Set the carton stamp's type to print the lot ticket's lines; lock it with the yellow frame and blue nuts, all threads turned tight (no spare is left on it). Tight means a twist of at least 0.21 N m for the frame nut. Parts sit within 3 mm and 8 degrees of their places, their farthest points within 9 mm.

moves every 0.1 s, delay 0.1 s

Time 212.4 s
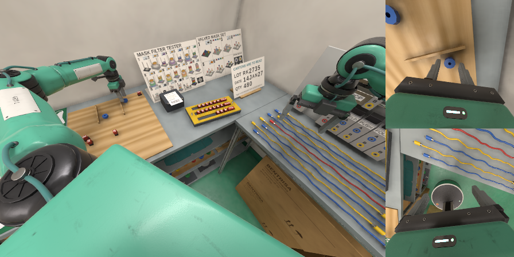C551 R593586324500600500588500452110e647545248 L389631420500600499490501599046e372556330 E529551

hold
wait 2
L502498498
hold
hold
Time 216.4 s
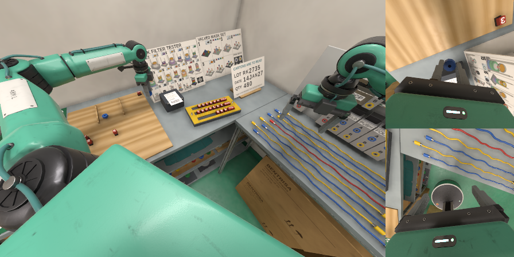C551 R593586324500600500588500452110e646545248 L445611402499600500504500600031e380550339 E529551

L560499480500504499500e529491524
L560499479500504500500e533489525
L560499479500505500500
L560504480500505499500
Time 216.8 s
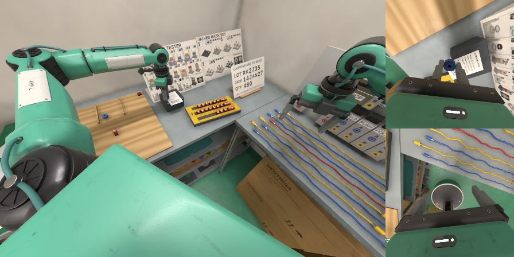C551 R593586324500600500588500452110e646545248 L471611394499600500510500599031e393546349 E529551

L557512481500504499500
L546522483500503500500e537501520
L533527487500502500500
L518522493
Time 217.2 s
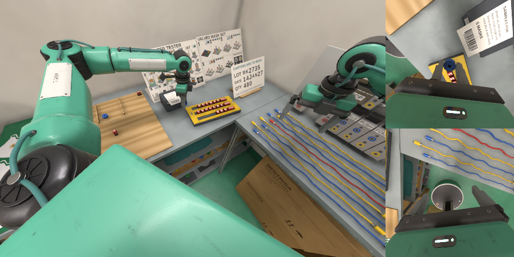C551 R593586324500600500588500452110e646545248 L491616388499600500515500599031e405546355 E529551

L506514497
L500506499
hold
hold
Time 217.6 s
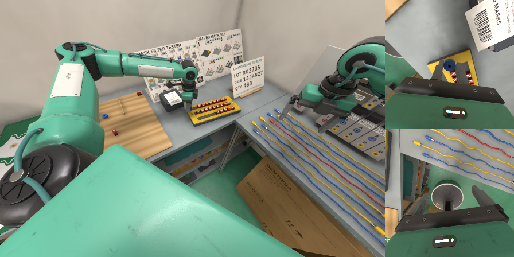C551 R593586324500600500588500452110e646545248 L496623386500600500516500599031e409548358 E529551

hold
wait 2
L499499499
hold
L499499499
